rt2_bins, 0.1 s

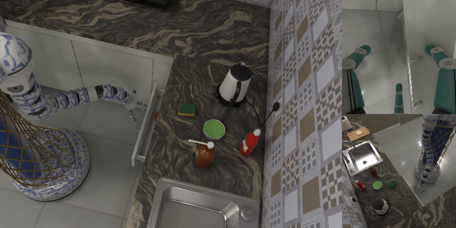R 697 -146 511, 42 -16 -89, 12 -97 23, 127, tips 0 -73 146, 60 33 148, -63 36 147. Camera 173 -1107 2254, 35 40 -85, 84 -54 9

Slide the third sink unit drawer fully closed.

0 139 116 128 128 128 128 10 128 128 128 129 129 128 128 128 128
